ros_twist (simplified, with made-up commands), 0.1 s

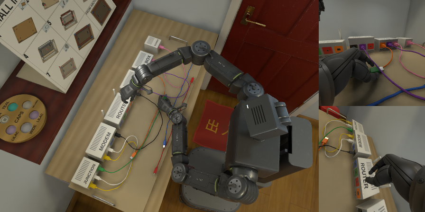R 630 -139 172, 0 1 -100, 76 65 1, 3, tips 13 28 105, 13 50 105, 5 37 62, -8 34 55, -18 33 50. L 463 -270 25, 12 -73 -67, -94 13 -31, 12, tips 14 -23 104, 13 -58 105, 6 -36 62, -9 -34 55, -18 -33 50. Base. Camera 383 402 1397, 6 -41 -91, -98 -22 3

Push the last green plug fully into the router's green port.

right_twist: {linear: {x: 0.000, y: 0.000, z: 0.000}, angular: {x: 0.00, y: 0.00, z: 0.00}}
right_gripper: {position: 0.004}
right_thumb: {thumb_x: 0.000, thumb_y: 0.000, thumb_z: 0.000}
right_index: {index_x: 0.000, index_y: 0.000, index_z: 0.000}
right_middle: {middle_x: 0.000, middle_y: 0.000, middle_z: 0.000}
right_ring: {ring_x: 0.000, ring_y: 0.000, ring_z: 0.000}
right_little: {little_x: 0.000, little_y: 0.000, little_z: 0.000}
left_twist: {linear: {x: 0.002, y: -0.005, z: 0.001}, angular: {x: 0.00, y: 0.00, z: 0.00}}
left_gripper: {position: 0.015}
left_thumb: {thumb_x: -0.009, thumb_y: 0.018, thumb_z: 0.011}
left_index: {index_x: 0.000, index_y: 0.000, index_z: 0.000}
left_middle: {middle_x: 0.000, middle_y: 0.000, middle_z: 0.000}
left_ring: {ring_x: 0.000, ring_y: 0.000, ring_z: 0.000}
left_little: {little_x: 0.000, little_y: 0.000, little_z: 0.000}
cmd_vel: {linear: {x: 0.000, y: 0.000}, angular: {z: 0.00}}
